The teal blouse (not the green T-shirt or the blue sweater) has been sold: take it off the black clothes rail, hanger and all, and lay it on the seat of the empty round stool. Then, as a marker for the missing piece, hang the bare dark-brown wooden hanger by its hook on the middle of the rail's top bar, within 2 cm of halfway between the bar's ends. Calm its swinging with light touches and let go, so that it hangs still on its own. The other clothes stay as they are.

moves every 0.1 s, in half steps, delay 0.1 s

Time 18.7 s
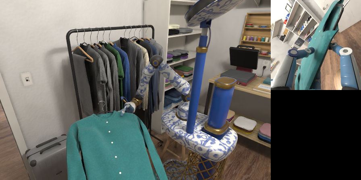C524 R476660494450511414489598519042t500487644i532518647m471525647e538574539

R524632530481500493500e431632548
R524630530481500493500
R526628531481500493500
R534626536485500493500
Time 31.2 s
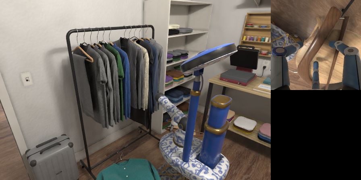C524 R607790622500600500572500569080t500452647i542524646m458524647e556671592

hold
hold
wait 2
R500504500
R500508500
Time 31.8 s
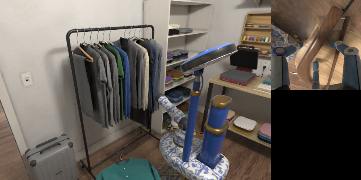C524 R607791623500600500572500569080t500452647i542524646m458524647e556672592

R500508500500502500500
R500508500
R500508500
R500498500
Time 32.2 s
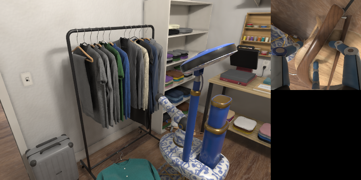C524 R607792623500600500573500569080t500452647i542524646m459524646e556673592

R498498499
hold
hold
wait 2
Rt500512500i489494500m499500500
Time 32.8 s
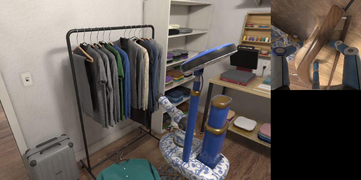C524 R607792622500600500573500569080t500452647i542524646m458524646e556672592

Rt500515503i487493500
Rt500520500
Rt500526494m509495500
Rt500531489m514492500
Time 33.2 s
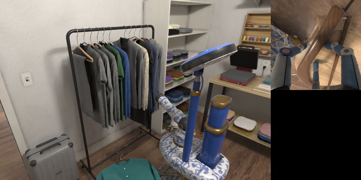C524 R606792622500600500573500569064t500464649i531518646m458524646e556672592

Rt500533485
Rt500533484i499499500
R507500507t500533483
Rt500532482
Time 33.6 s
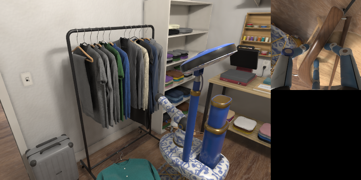C524 R606792622500600500573500569053t500471648i529517646m467522646e556672592

hold
Rt500531482
hold
R499506502t500515489i500491499m503490499
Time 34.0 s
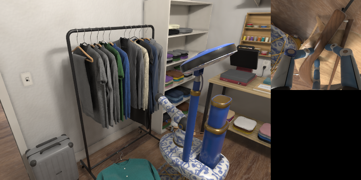C524 R606791622501600500573499568042t500486640i529521647m469523647e556672592

R488504504500500500500t500517487i501485499
R473502509500504500500t500519485i500482498
R458502514499506502500t500519484i498481498
R453500515500506500500t500509490i498496500m502499500
